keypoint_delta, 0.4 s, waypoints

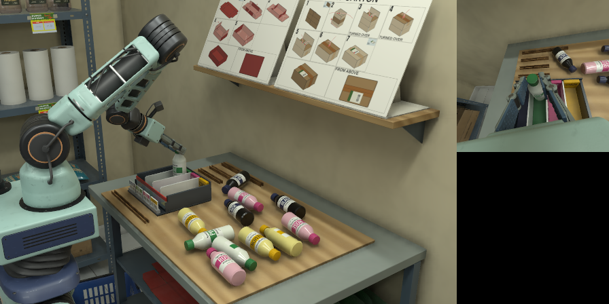R -179 561 1583, 53 63 57, 73 0 -68, 32. Base. Camera 726, 0 34 94, 100 1 0

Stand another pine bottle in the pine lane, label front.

R497433488503513486497515481 B500500500
